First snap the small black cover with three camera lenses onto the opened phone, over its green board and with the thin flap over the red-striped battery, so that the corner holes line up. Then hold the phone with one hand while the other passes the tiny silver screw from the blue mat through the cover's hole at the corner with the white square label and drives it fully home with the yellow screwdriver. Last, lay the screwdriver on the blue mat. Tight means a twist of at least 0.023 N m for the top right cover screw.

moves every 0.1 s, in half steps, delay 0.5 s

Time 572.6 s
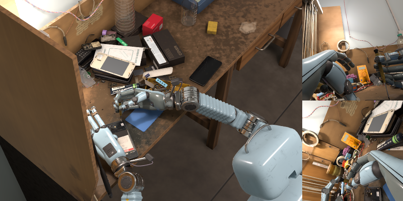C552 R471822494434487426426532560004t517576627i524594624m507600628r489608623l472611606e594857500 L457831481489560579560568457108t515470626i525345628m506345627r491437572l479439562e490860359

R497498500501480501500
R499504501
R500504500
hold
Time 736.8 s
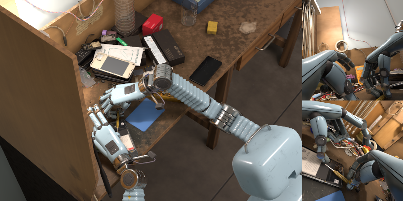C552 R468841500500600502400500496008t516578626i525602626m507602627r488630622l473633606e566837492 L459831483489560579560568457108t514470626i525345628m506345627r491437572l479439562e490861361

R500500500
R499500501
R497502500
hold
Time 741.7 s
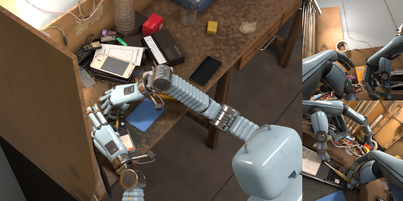C552 R467842500500600502400500496002t516579626i525598627m506598626r488630622l473633606e565837491 L458830482489560579560568457108t514471626i525345628m506345627r491437572l479439562e490860361

R500488508 L500504500
R501486507 L500504500
R501486504
R500488503 L500506500
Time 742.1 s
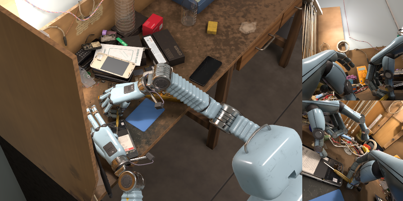C552 R468842501500600502400500496002t516579626i525598627m506598626r488630622l473633606e565837492 L457831481489560580560568457108t514471626i525345628m506345627r491437572l479439562e490860359

R501490501
R501492501
L500506503
hold
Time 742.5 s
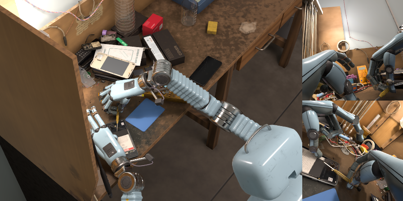C552 R468839503500600502400500496002t516579626i525598627m506598626r488630622l473633606e565834492 L457831481489560580560568457108t515471626i525345628m506345627r491437572l479439562e490860359

hold
R499494499506498503500
R497486497513492507500
R496478496520488512500 L500506500
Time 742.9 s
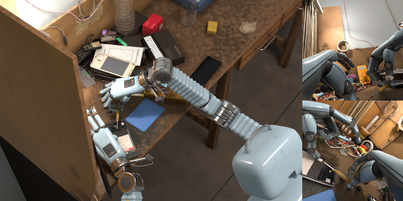C552 R468837504500600502400500496002t516579626i525598627m506598626r488630622l473633606e565833492 L457831480489560579560568457108t515470626i525345628m506345627r491437572l479439562e490861359

R493474496524486516500
R494474494527484516500
R496474496527484516500e514504512
R499476496527484516500 L500506503
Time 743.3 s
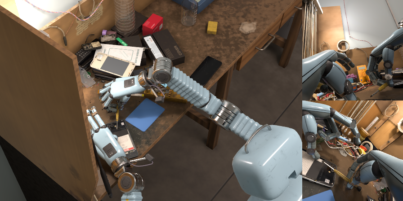C552 R467836504498600505400499494002t516579626i525598627m506598626r488630622l473633606e565833492 L457831480489560579560568457108t515470626i525345628m506345627r491437572l479439562e490860359

R500476497527484516500
R500478497527482516500
R501480496527484516500
R504482496527484516500
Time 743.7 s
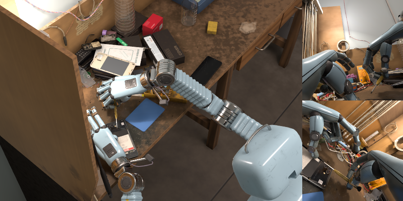C552 R466830503486596523402490482002t516579626i525598627m506598626r488630622l473633606e566834493 L457832480489560579560568457108t515469626i525345628m506345627r491437572l479439562e490860359

R504482496527484516500
R506486497527484516500
R507486496527484516500
R509490494527484516500
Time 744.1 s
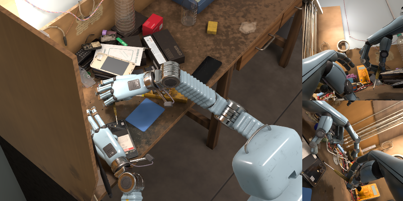C552 R465825503470587540407484467002t516579626i525598627m506598626r488630622l473633606e570836496 L457832480489560579560568457108t515469626i525345628m506345627r491437572l479439562e490861359

R507490493527484516500
R510494493528484515500
R511496495528484515500
R511498492527484516500
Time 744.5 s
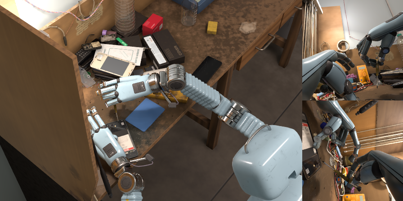C552 R465821503455572552414481452002t516579626i525598627m506598626r488630622l473633606e574839498 L457832480489560579560568457108t515469626i525345628m506345627r491437572l479439562e490860359

R511498489527482516500
R513500490527484516500
R513504490525484515500
R513506487525484515500
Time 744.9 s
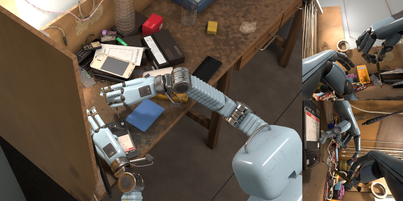C552 R467818502440554559423483438002t516579626i525598627m506598626r488630622l473633606e579843499 L457832480489560579560568457108t515469626i525345628m506345627r491437572l479439562e490860359

R513506487527484516500
R514508486527484516500
R514508486527484516500
R511508489522486512500
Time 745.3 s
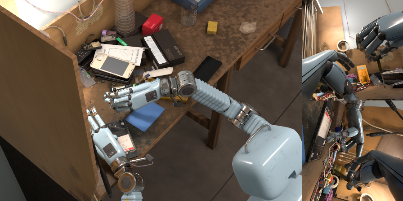C552 R469817499427533560434489426002t516579626i525598627m506598626r488630622l473633606e584847501 L457832480489560579560568457108t515469626i525345628m506345627r491437572l479439562e490860359

R507506490515490507500
R503502494507496504500
R501502499
R500502500500500500500
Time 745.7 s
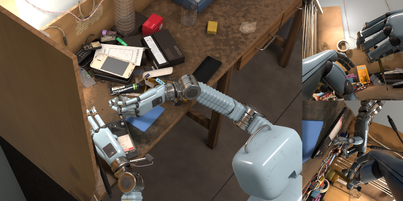C552 R472817496417511555445498417002t516579626i525598627m506598626r488630622l473633606e589851501 L457832480489560579560568457108t515469626i525345628m506345627r491437572l479439562e490860359

hold
hold
hold
hold
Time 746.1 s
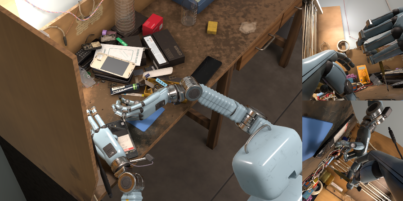C552 R473818494414502551449503414002t516579626i525598627m506598626r488630622l473633606e592853501 L457832480489560579560568457108t515469626i525345628m506345627r491437572l479439562e490861359

hold
R499502499
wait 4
R501502501501500499500
R501506501
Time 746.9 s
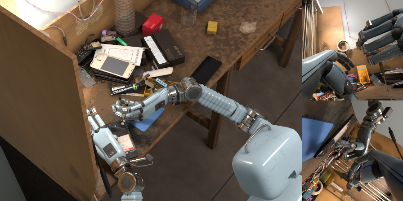C552 R473818494414502551449503414002t516579626i525598627m506598626r488630622l473633606e592854501 L457832480489560579560568457108t515469626i525345628m506345627r491437572l479439562e490861359

R501508499
R501510499
R500508500501500499500
R500506500
hold
R500502500
R500502500
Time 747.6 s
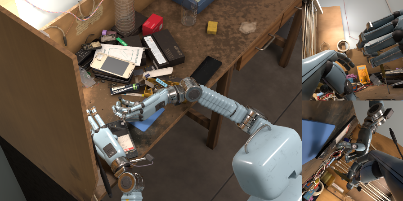C552 R473819494414502551449504414002t516579626i525598627m506598626r488630622l473633606e592854501 L457832480489560579560568457108t515469626i525345628m506345627r491437572l479439562e490861359

R500504500
hold
hold
hold
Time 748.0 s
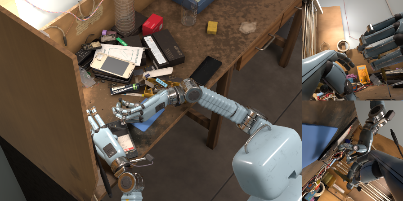C552 R473821494414502551449505414002t516579626i525598627m506598626r488630622l473633606e592854501 L457832480489560579560568457108t515469626i525345628m506345627r491437572l479439562e490861359

hold
hold
hold
R500502500
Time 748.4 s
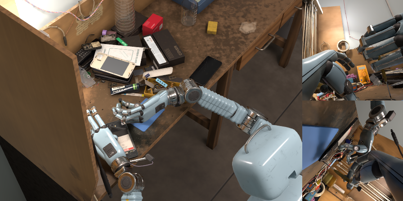C552 R473821494414502551449505414002t516579626i525598627m506598626r488630622l473633606e593855501 L457832480489560579560568457108t515469626i525345628m506345627r491437572l479439562e490861359

hold
R500502500
R500502500
hold
R500502500
hold
R500502500
R500504500
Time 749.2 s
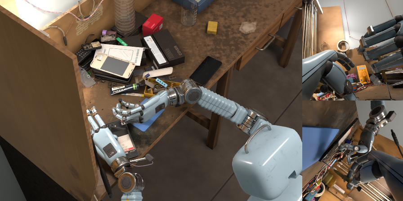C552 R473822494414502551449505414002t516579626i525598627m506598626r488630622l473633606e593855501 L457832480489560579560568457108t515469626i525345628m506345627r491437572l479439562e490861359

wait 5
R501504501
hold
R500506500
hold
hold
R499508501
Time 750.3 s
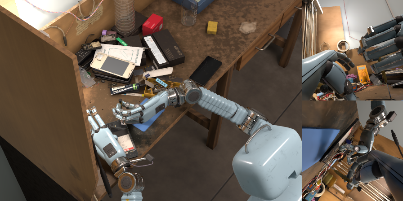C552 R473822494414502551449505414002t516579626i525598627m506598626r488630622l473633606e593855500 L457832480489560579560568457108t515469626i525345628m506345627r491437572l479439562e490861359

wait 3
R499508499499508499500
R497508497499516499500
R497508497500518497500
R497508497500518497500
R497508494499518499500
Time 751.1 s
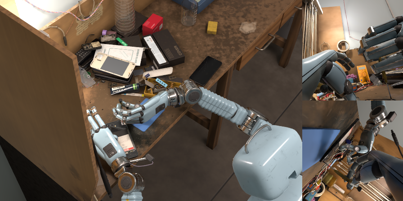C552 R473822494414501551449505414002t516579626i525598627m506598626r488630622l473633606e593856500 L457832480489560579560568457108t515469626i525345628m506345627r491437572l479439562e490861359

R497508497500518500500
R497508497500518500500
R497508497499518499500
R497508497499518499500
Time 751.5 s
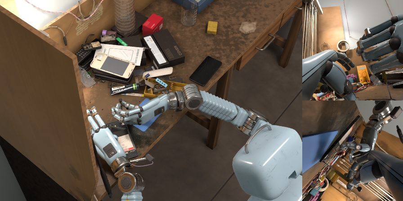C552 R473822494420502560440505420002t516579626i525598627m506598626r488630622l473633606e593856500 L457832480489560579560568457108t515469626i525345628m506345627r491437572l479439562e490861359

R497508500499518499500
R497508500499512499500
hold
hold
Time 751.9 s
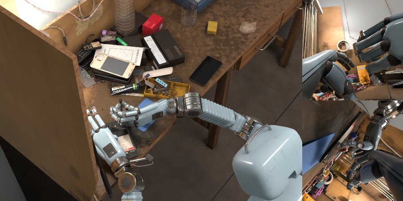C552 R473822493429501570430504429002t516579626i525597627m506598626r488630622l473633606e591860497 L457832480489560579560568457108t515469626i525345628m506345627r491437572l479439562e490861359

hold
R497508500501508499500
R496508499501516499500
R494508497499518499500
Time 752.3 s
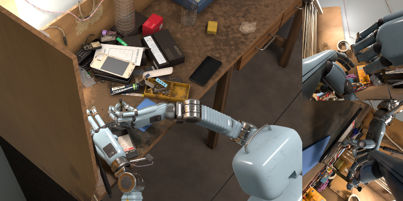C552 R473822493436502577423504436002t516579626i525597627m506598626r488630622l473633606e587863493 L457832480489560579560568457108t515469626i525345628m506345627r491437572l479439562e490861359

R496508499499520499500
R496508499500520497500
R497508497499520499500
R496508499499520499500
R496508499499518499500
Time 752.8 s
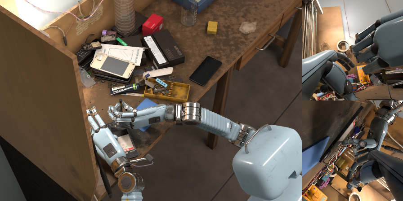C552 R473822493440501580420504440002t516579626i525597627m506598626r488630622l473633606e584865490 L457832480489560579560568457108t515469626i525345628m506345627r491437572l479439562e490861359

R496508499499518499500
R496508499499518499500
R497508500499512499500
hold
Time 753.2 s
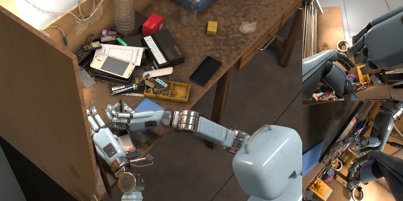C552 R472822493452502588412504452002t516579626i525597627m506597626r488630622l473633606e579867484 L457832480489560579560568457108t515469626i525345628m506345627r491437572l479439562e490861359

hold
hold
hold
R499506501
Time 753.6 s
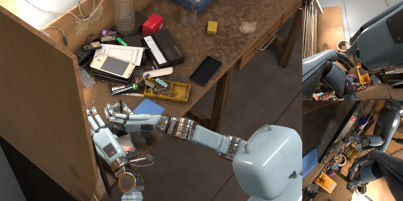C552 R472822493464502593407504464002t516579626i525597626m506597625r488630622l473633606e574868479 L457832480489560579560568457108t515469626i525345628m506345627r491437572l479439562e490861359

hold
R499504501
R500502500
R500500500
hold
R500498500
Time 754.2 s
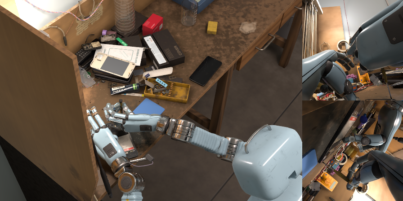C552 R472822493466502594406504466002t516579626i525597626m506597625r488630622l473633606e573868478 L457832480489560579560568457108t515469626i525345628m506345627r491437572l479439562e490861359

hold
R500496500
hold
hold
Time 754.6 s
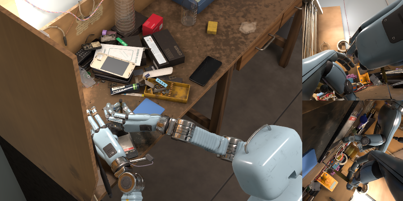C552 R472822493466502594406504466002t516579626i525597626m506597625r488630622l473633606e573868478 L457832480489560579560568457108t515469626i525345628m506345627r491437572l479439562e490861359

hold
R500496506494502500500
R498492513486504500500
R500488517477508500500
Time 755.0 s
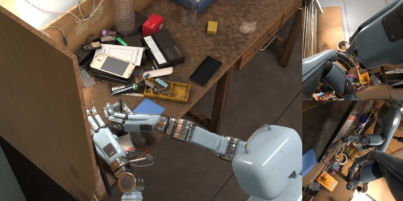C552 R472821493466503594406504466002t517579626i525597626m506597626r488630622l473633606e572867478 L457832480489560579560568457108t515469626i525345628m506345627r491437572l479439562e490861359

R504486521470510498500
R507484521467510498500
R510488521467510498500
R511490520467510498500
R514492520467510498500
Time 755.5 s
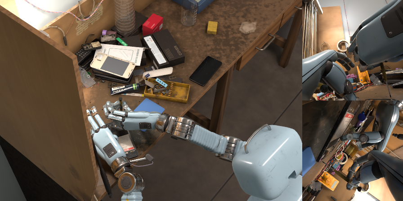C552 R472821494468507594405503467002t517579626i525597626m506597626r488630622l473633606e571866478 L457832480489560579560568457108t515469626i525345628m506345627r491437572l479439562e490861359

R517496520467510498500
R518498519467510498500
R518502519470512498500 L500502500
R520504517470512498500 L500496500
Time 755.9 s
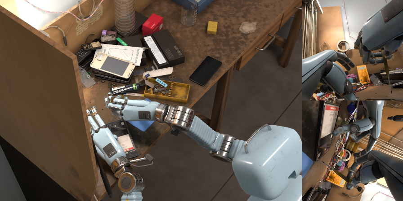C552 R474819499475530592403497475002t517579626i525597626m506597626r488630622l473633606e565861476 L457832480489560579560568457108t515469626i525345628m506345627r491437572l479439562e490861359

R521506516467510498500 L501490499
R522508514467510498500 L507484493
R524514513467510498500 L520486480e497494480
R524516513467510498500e500494506 L532492469e503498469
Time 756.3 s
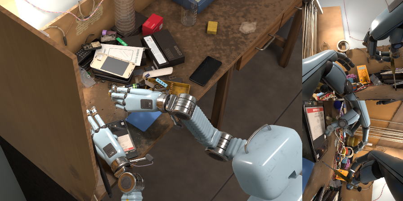C552 R478819503482553583402493483002t517579626i525597626m506597626r488630622l473633606e561857475 L457832480489560579560568457108t515469626i525345628m506345627r491437572l479439562e490861359

R522518512469510497500e507492516 L539496460e508506462
R524520513469512497500e507496513 L546498455e511508459
R521524513467512498500 L547502454e512508458
R520526512469510500500 L545500454e513506456
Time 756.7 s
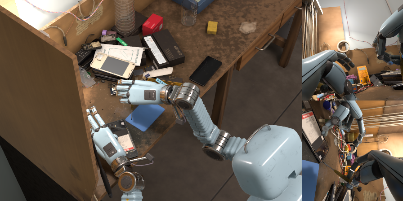C552 R482821506489572569401491493002t517579626i525597626m506597626r488630622l473633606e559854475 L457830480489560579560568457108t514471626i525345628m506345627r491437572l479439562e490860359

R518528510469510500500 L546502455e513506459
R518530510469510497500 L543502458e513506462
R517532509469510497500 L533506468e513506470
R513532507470510498500e508506503 L522508479e512506478
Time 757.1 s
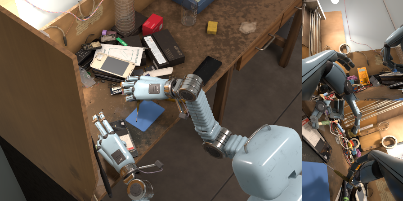C552 R488826508495586550400493503002t517579626i525597626m506597626r488630622l473633606e559853477 L466829472488559580560568458108t514471626i525345628m506345627r491437572l479439562e491861351

R508528506476508498500e513508510 L509514492e510508487
R507522504482506498500e510506510 L501516499
R506514503490504498500e507506504 L500514500
R501510501497502500500 L500510500
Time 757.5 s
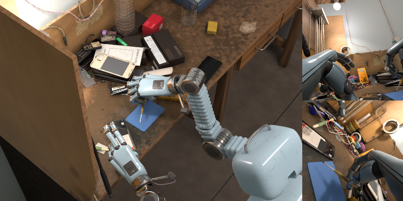C552 R492833509499596527401496512002t517579626i525597626m506597626r488630622l473633606e560854476 L475829462488559580560568458108t514471626i525345628m506345627r491437572l479439562e494862342

R500506500 L500508500
R500506500
R501504501
R500504500
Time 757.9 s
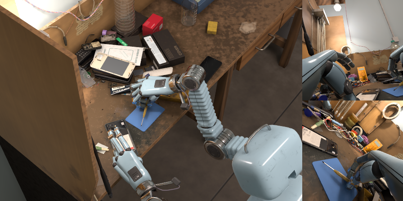C552 R494840510501600508402500519002t517579626i525597626m506597626r488630622l473633606e561856477 L478832459488560579560568458108t514471626i525345628m506345627r491437572l479439562e496864339

hold
R501500499
hold
hold
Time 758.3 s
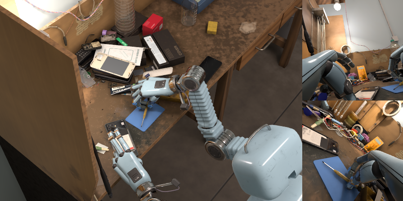C552 R494841510502600507402500519002t517579626i525597626m506597626r488630622l473633606e562857477 L478834459489560579560568457108t514471626i525345628m506345627r491437572l479439562e497865338

R500500500t500500501i500506500m500505500
Rt499494501m500506500
Ri499507500m499506499
Rt499495501i499505500m499505500
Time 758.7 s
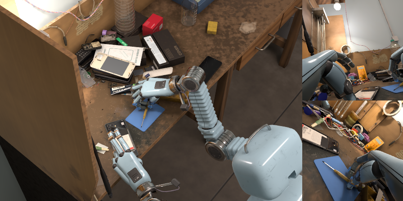C552 R494842510502600507402500519002t517579626i525597626m506597626r488630622l473633606e562857477 L478834459489560579560568457108t514471626i525345628m506345627r491437572l479439562e497865338

Rt499498500i500501500m500501500
Ri501498500m500498500
Rt499498500i501496500
Ri501495500
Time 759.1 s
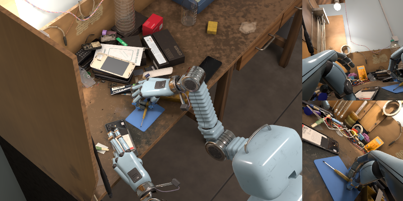C552 R494842510502600507402500519009t516576627i525602627m506602626r488630622l473633606e562857477 L478834459489560579560568457108t514471626i525345628m506345627r491437572l479439562e497865338

Ri500495500
Rt500499500i500495500
Rt500498501i499498501
Rt501497501i500501501
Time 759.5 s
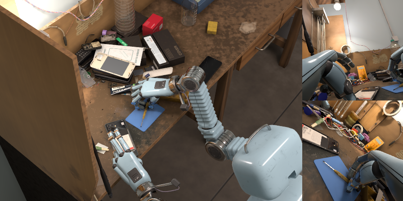C552 R494842510502600507402500519014t515573627i525604626m505603625r488630622l473633606e562857477 L478834459489560579560568457108t514471626i525345628m506345627r491437572l479439562e497865338

Rt501496501i499505501
Ri500505500
Rt501496500i500504499
Rt500497501i501503499
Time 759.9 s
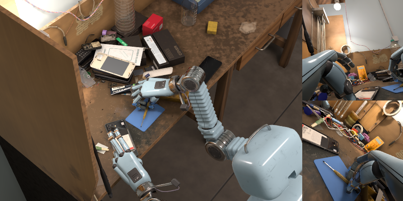C552 R494842510502600507402500519012t515571627i526598626m505602625r488630622l473633606e562857477 L478834459489560579560568457108t514471626i525345628m506345627r491437572l479439562e497865338

R503498500t499497501
R503494500t498497500i500499500 L501496501
R500492500t497496499
R500488500t498498500m501499501 L499496501
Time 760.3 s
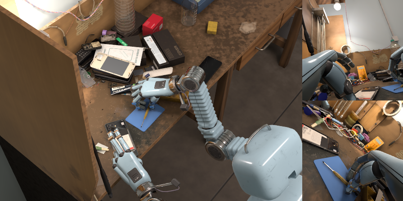C552 R494842510502600507402500519017t515569628i525602627m505602625r488630622l473633606e562857477 L478834459489560579560568457108t514471626i525345628m506345627r491437572l479439562e497865338

R500486500t500499500i500499501 L497496503
R500482500m501500502 L497496506
R500472500 L494498508
R507462499 L491498511
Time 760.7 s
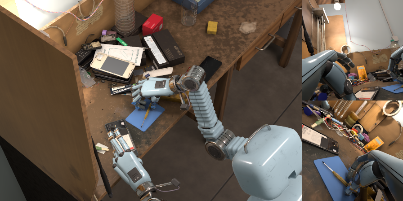C552 R494841510502600507402500519021t514565629i526603626m505602625r488630622l473633606e562857477 L478833459489560579560568457108t514471626i525345628m506345627r491437572l479439562e497865338

R517454500 L488498514
R534450501e507470530 L486498520
R555448502e551470573 L483498525
R569452505e585466599 L480498531
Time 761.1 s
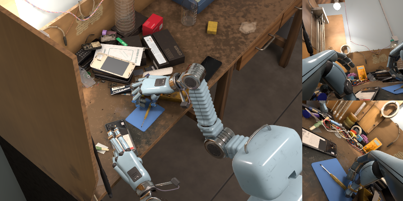C552 R494838510502600507402500519022t514563629i525602627m506602627r488630622l473633606e561855478 L478833459489560579560568457108t514472626i525345628m506345627r491437572l479439562e496864339

R575456505e593460593 L477500534
R564464505e580460568 L473500538
R477518505499500499500e494506494 L499504504500500500500
R450536506e461524468
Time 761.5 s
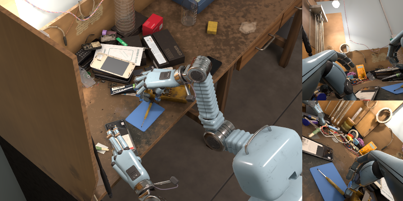C552 R500827509501600508402500519022t514563629i525602627m506602627r488630622l473633606e561848482 L477833460491562578560566455108t515474626i525345628m506345627r491437572l479439562e495863339

R477518497 L499506501
R500490492 L500496492
R497500491 L500500492
R496502493 L499502493 E504500
